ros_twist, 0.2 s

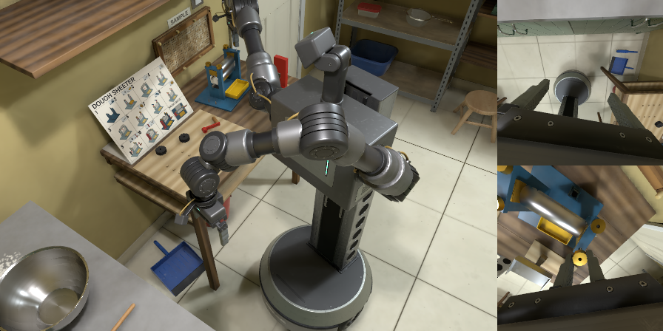R -240 -822 234, 0 0 -100, -39 -92 0, 24. L 528 7 328, 0 0 -100, 0 -100 0, 110. Base. Camera 810 558 1213, -42 -54 -73, -75 65 -5

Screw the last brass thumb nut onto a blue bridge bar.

right_twist: {linear: {x: 0.003, y: -0.003, z: -0.046}, angular: {x: 0.00, y: 0.02, z: 0.00}}
right_gripper: {position: 0.000}
left_twist: {linear: {x: 0.000, y: 0.000, z: 0.000}, angular: {x: 0.00, y: 0.00, z: 0.00}}
left_gripper: {position: 0.110}
cmd_vel: {linear: {x: 0.000, y: 0.000}, angular: {z: 0.00}}
